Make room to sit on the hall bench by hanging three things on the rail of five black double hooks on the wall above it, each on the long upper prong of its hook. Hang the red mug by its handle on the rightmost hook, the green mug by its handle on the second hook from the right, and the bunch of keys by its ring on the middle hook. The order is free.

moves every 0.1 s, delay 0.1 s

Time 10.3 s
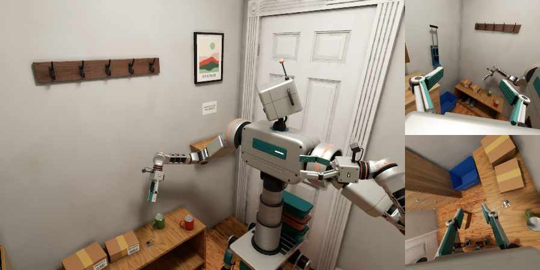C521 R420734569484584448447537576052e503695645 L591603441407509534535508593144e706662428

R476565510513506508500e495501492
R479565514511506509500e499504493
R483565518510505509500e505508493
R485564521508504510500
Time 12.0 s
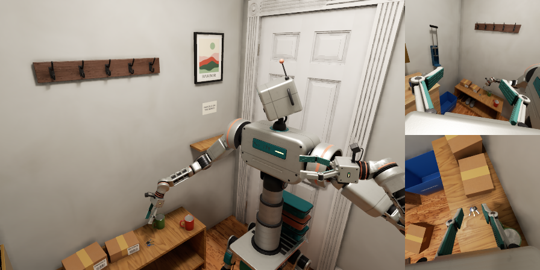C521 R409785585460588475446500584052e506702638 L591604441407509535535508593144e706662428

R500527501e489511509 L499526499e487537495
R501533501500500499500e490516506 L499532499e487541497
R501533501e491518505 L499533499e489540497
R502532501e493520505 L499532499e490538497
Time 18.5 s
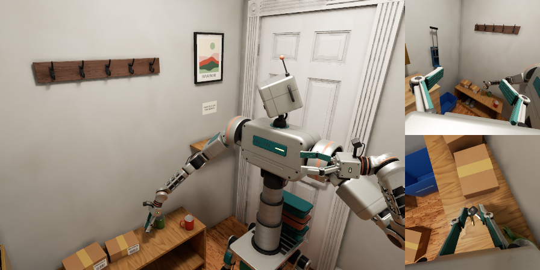C521 R405801582460588476449500586035e493692623 L592599441407509535535509593144e693667424

R491461501501500499500
R488448500501500498500
R486438500
R486433500501500498500
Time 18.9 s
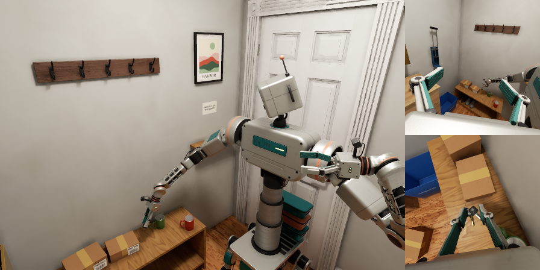C521 R402788582460589477449500586035e491686630 L592599441407509535535509593144e693667424

R487430500
R488430500
R489429500
R489429500501500499500
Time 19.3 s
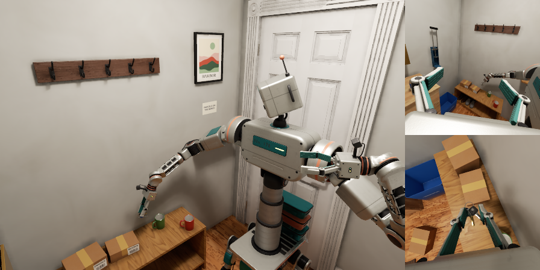C521 R397765582461589477449499586035e486674640 L592599441407509535535509593144e693667424

R490428500
R490429500
R491429500500501500500
R492429499500501501500
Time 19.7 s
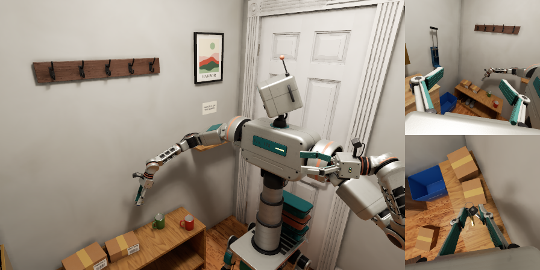C521 R394742582461590478449499586035e483663647 L592599441407509535535509593144e693667424

R493429499501501502500
R494429499501501502500
R494428499501501503500
R494428499500501503500
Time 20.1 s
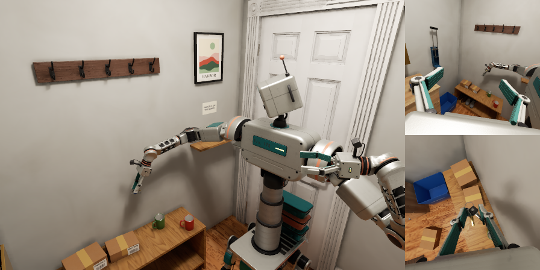C521 R391718582459589480451497587035e482653650 L592599441407509535535509593144e693667424

R495429499500501503500
R495429500501502504500
R497429500501502504500
R497429500501502505500
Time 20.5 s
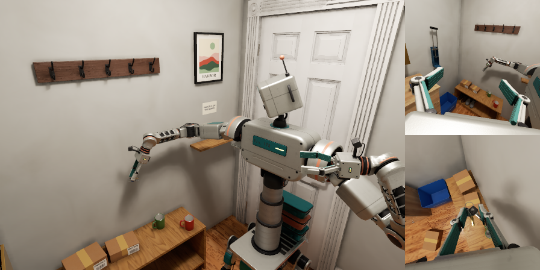C521 R390694582455587481452494588035e481645652 L592599441407509535535509593144e693667424

R497428500501502505500
R498428500500503505500
R498428499500503506500
R499429499500503506500
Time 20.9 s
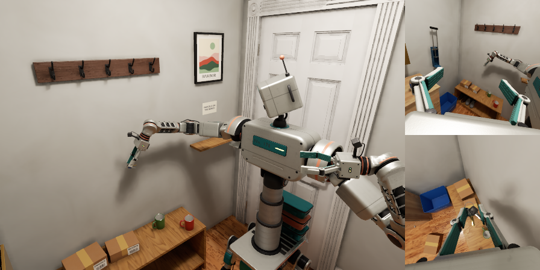C521 R389670582449584483455491589035e479639651 L592599441407509535535509593144e693667424

R499429499501503507500
R499429499501503507500
R499428499501504508500
R500428500501504508500e494472487
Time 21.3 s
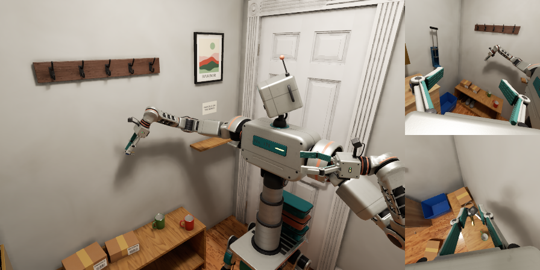C521 R388646582442580485459487590035e477633648 L592599441407509535535509593144e693667424

R500428500500504508500e496467489
R501428500500504509500e498461491
R501428500500505510500e501458493
R501428500501505510500e503456492
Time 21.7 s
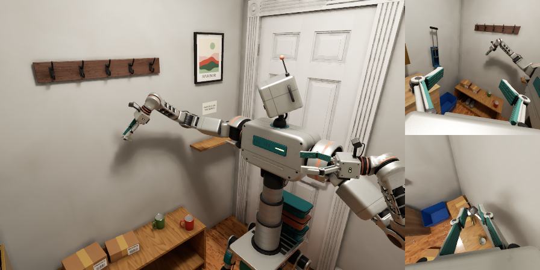C521 R388623581434574488464483592035e475623644 L592599441407509535535509593144e693667424

R501428501501505511500e505455492 L500500500
R501427502500505511500e507455492
R501427501500506512500e509455491
R501427502500506512500e512453491
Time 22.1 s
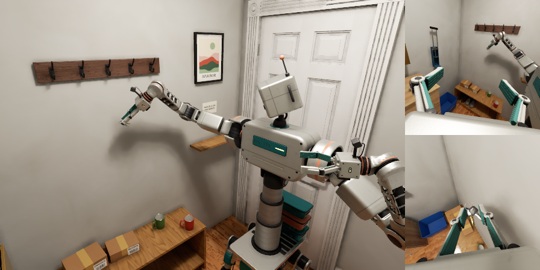C521 R388599582425566493472479594035e477608641 L591599441407509535535509593144e693667424

R502427501500506512500e514452489
R502427501500506512500e517452489
R502427502500507513500e519452487
R502427502500507514500e521454486
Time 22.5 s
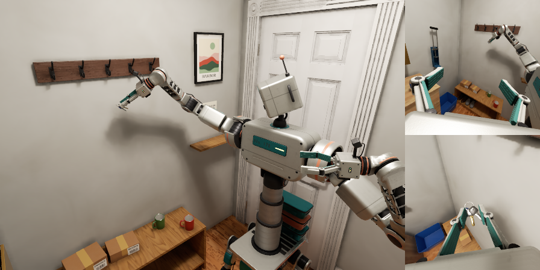C521 R389575582417556498482475595035e481593637 L591599441407509535535509593144e693667424

R502427503501507514500e520458483
R502427502501507515500e520461480
R501426503500508515500e518465476
R501427503500508515500e517469473
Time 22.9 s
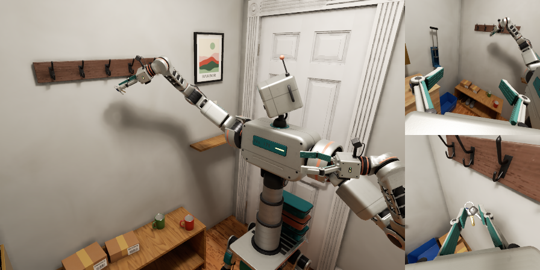C521 R389550583409542506494473596035e487578631 L592599441407509535535509593144e693667424

R501430502500508515500e517470471
R501435502500508515500e516474470
R501447502500507513500
R501461502500505510500
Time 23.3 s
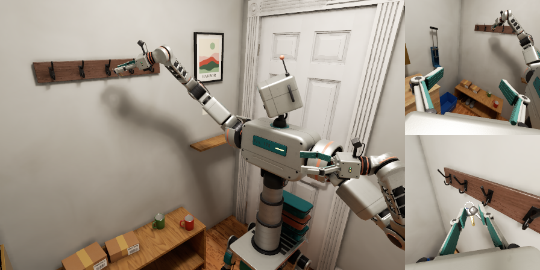C521 R389528583405527514507473596035e493567622 L592599441407509535535509593144e693667424

R500477501
hold
hold
hold
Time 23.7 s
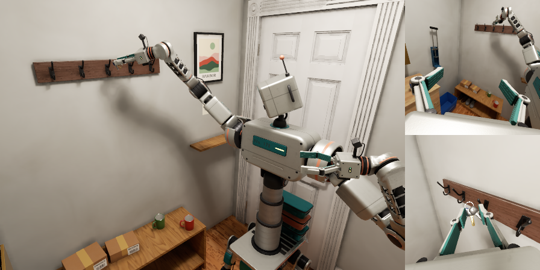C521 R390520584404521518512474596035e495564616 L592599441407509535535509593144e693667424

hold
R500500500
R498499504
R493496509
R489495515
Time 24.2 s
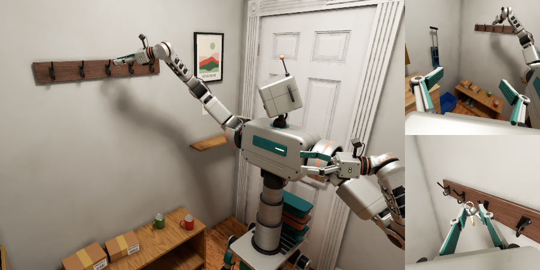C521 R389520584404521518512473596035e495564616 L592599441407509535535509593144e693667424

R486494519
R486496518
R489499515
R492503510
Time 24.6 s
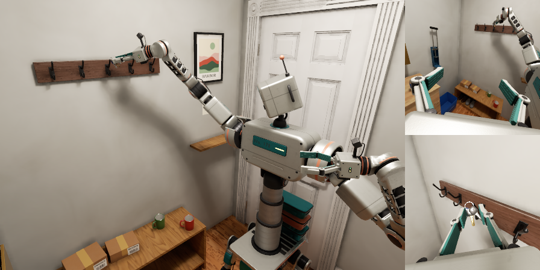C521 R385518590404521518512473596035e495565615 L591599441407509535535509593144e693667424

R494506508
R494508507
R495509506
R495510506
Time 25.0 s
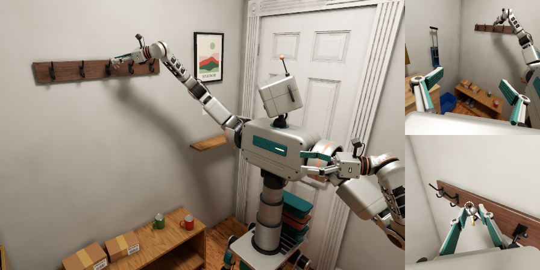C521 R383520593404521518512473596035e494566616 L592599441407509535535509593144e693667424

R495511506
R493513508
R492515509
R492515510
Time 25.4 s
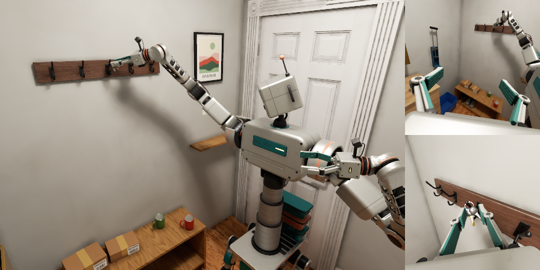C521 R381523595404520518512473596035e492568620 L592599441407509535535509593144e693667424

R493514508
R495510506
hold
hold
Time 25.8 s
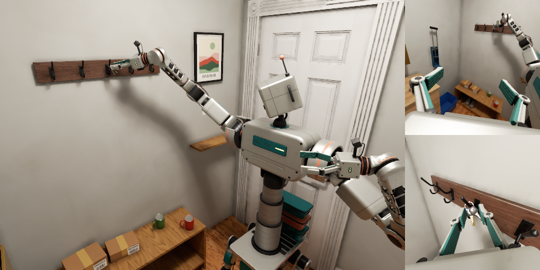C521 R379528598404521518512473596035e491571625 L591599441407509535535509593144e693667424

hold
hold
R500500501500500500525
hold
hold
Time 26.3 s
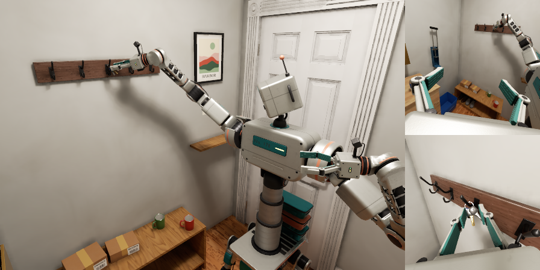C521 R378528598404521518512473596037e491571625 L592599441407509535535509593144e693667424

hold
hold
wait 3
R504499499
R510498498
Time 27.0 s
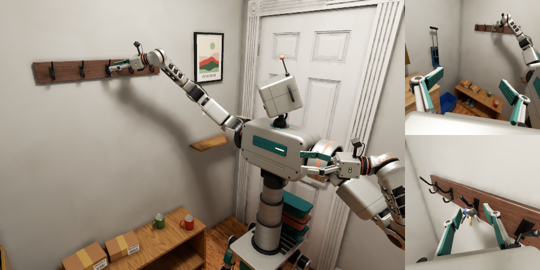C521 R379528598404521518512473596060e491572625 L592599441407509535535509593144e693667424

R519496496
R528494494
R533494490
R534494485
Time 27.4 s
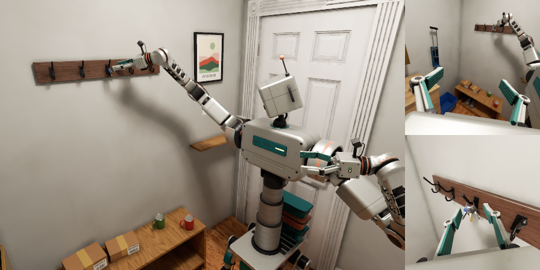C521 R385527597404520518512473596060e492571628 L591599441407509535535509593144e693667424

R529497483
R522499484
R514500488500500499500
R507500493
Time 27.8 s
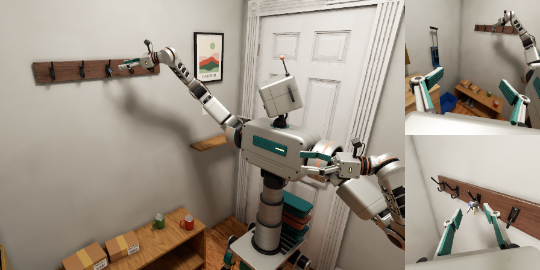C521 R394526591404520518512473596060e495569631 L592599441407509535535509593144e693667424

hold
hold
hold
R501510499500500497500
R503523498499501494505
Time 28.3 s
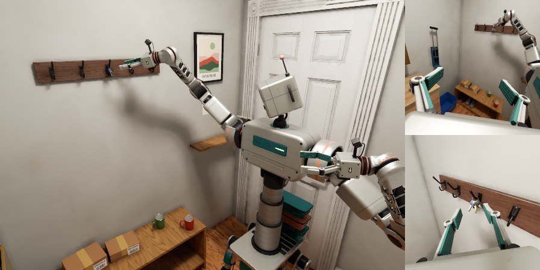C521 R395526590404521518512473596060e496568630 L592599441407509535535509593144e693667424

R505541497498502490500
R507556497498503487508
R507566496497503484500
R507571496497503483504
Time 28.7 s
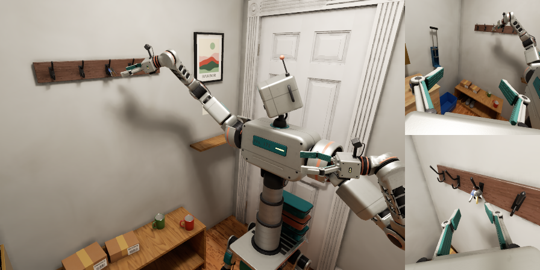C521 R397537589406530519511474596068e495570632 L592599441407509535535509593144e693667424

R507573496497502482500
R507574496497502482503
R506575496497501482500
R505575497497500483503
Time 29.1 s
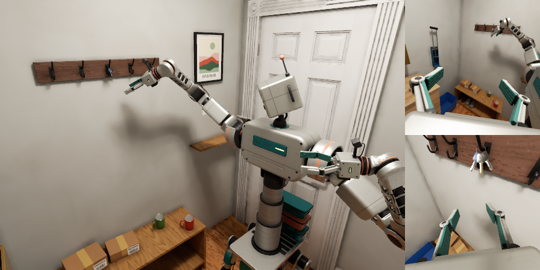C521 R399561588414547520509475597075e492574636 L592599441407509535535509593144e693667424

R504574497497499484500
R504574498497499484504
R504573498497499484500
R504574498497498484503
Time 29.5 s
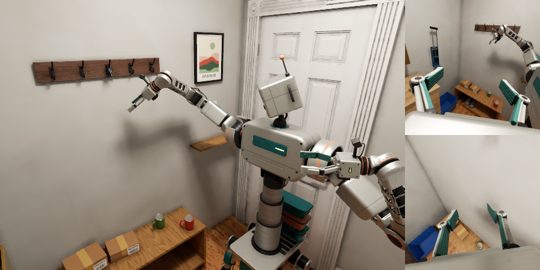C521 R401586587424563518504477597083e488582640 L592599441407509535535509593144e693667424

R503574499497497485500
R502574500497497486504
R502574501497497487500
R502573501497497487503
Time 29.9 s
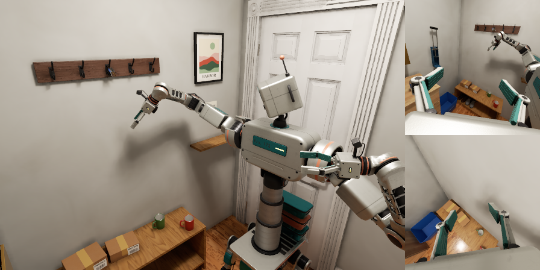C521 R402610586435575514498480598090e485592644 L592599441407509535535509593144e693667424

R503573502498496487500e495529513
R503573503498495488504e497528514
R503573505498495489500
R503573506498495489503
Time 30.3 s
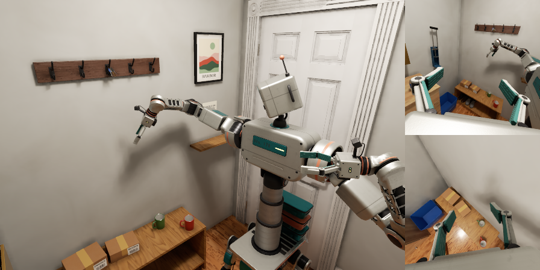C521 R402635587446584509491483598097e482602648 L592599441407509535535509593144e693667424

R503573507498495490500
R503573508498495490503
R504572509498494491500
R504572510498494492500
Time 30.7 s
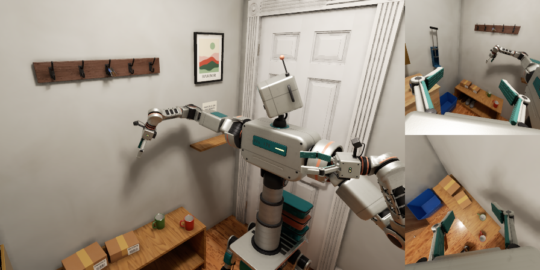C521 R403659589456590505484487598103e482612652 L592599441407509535535509593144e693667424

R505571511498494492500
R505571512498494493500
R506571514498494494500e504519510
R507571516498494495500e504517509
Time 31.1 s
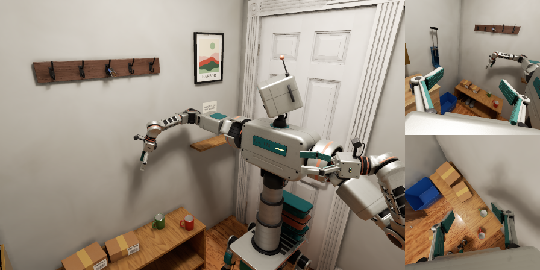C521 R405683592465594501476490597103e482620656 L592599441407509535535509593144e693667424

R508570517498495495500
R508570518498495496500
R509570519498494496500
R510569521498494497500
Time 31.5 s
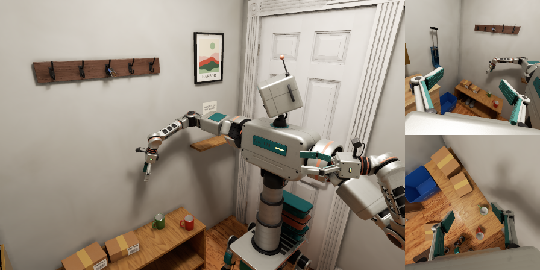C521 R407707597471596497470493595103e483625658 L592599441407509535535509593144e693667424

R511568523498494498500
R512567524498495499500
R513567525498495500500
R514566526497495500500
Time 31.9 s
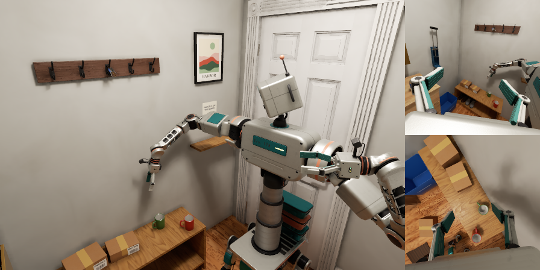C521 R410730605474596494463496593103e484631659 L592599441407509535535509593144e693667424

R515565528497495501500
R516564529497495502500
R517563530498496502500
R518562531497496503500e501522498
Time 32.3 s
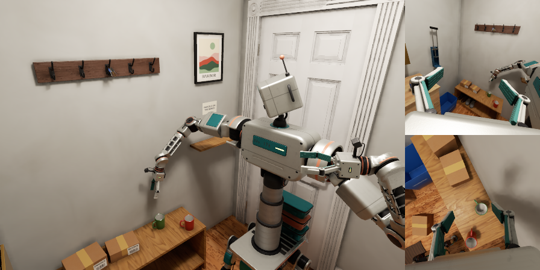C521 R415752613474596490458498591103e484636659 L592599441407509535535509593144e693667424

R518560531497496503500e502525498
R518555531497496504500
R515544525
R511532519499498503500
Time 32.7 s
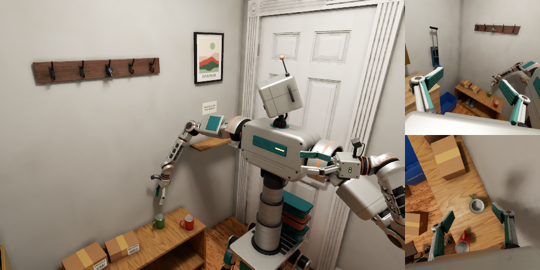C521 R421772624472595486454500589103e484643658 L592599441407509535535509593144e693667424

R506519510
R503509506
hold
hold
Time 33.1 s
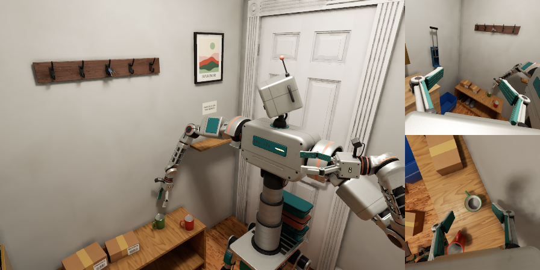C521 R424781628470594484452500588103e485648657 L591599441407509535535509593144e693667424

hold
R500501500
R500505500e503508503 L500504500
R500512499e506517506 L500511500e499512501
R500521500e507527507 L500521500e499521502
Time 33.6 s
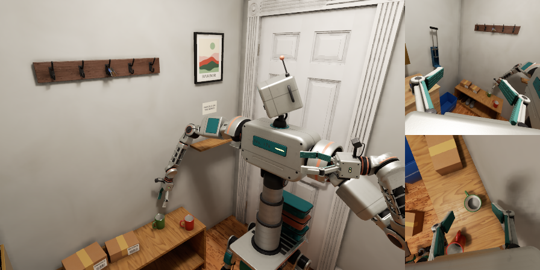C521 R424781628470594484452500588103e485648657 L592599441407509535535509593144e693667424

R500529501e507534505 L499530500e498530503
R501531501e506535504 L499532500e499531502
R501531501e505534504 L499531499e499530501
R501529501e504532505 L499529499e499528499
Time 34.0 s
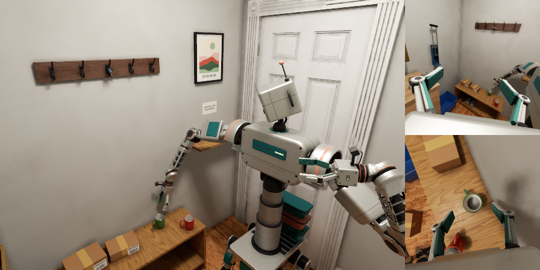C521 R424790628470594484452500588103e487658659 L591608441407509535535509593144e693676425

R500528502e504532505 L499528499e498528498
R500527501e504531505 L499527500e498528497
R500524501e504529506 L500524500e498525496
R499518500e504524508 L501518501e498519494
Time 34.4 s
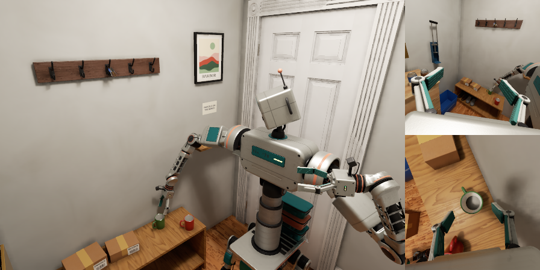C521 R424799629470594484452499588103e488669660 L591617441407509534535509593144e693685424

R499509499e504515507 L502509501e498511495
hold
hold
R500500500 L500501500
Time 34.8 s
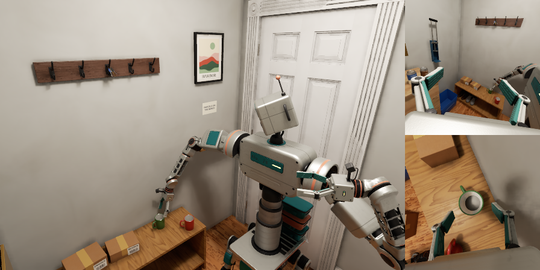C521 R424803628470594484452499588103e490675663 L591621441407509535535509593144e692690423

hold
hold
R498509498499501500500
R495518496499502500500
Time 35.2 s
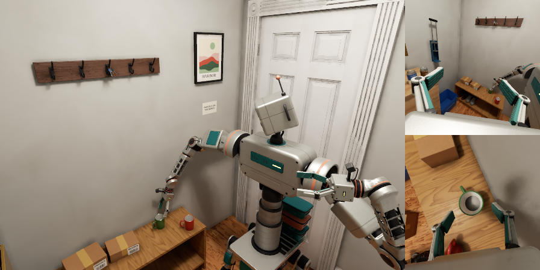C521 R424803628470594484452499588103e490675663 L591621441407509535535509593144e692690423

R492529493499503500500
R490534493
R490535493500502500500
R489534494
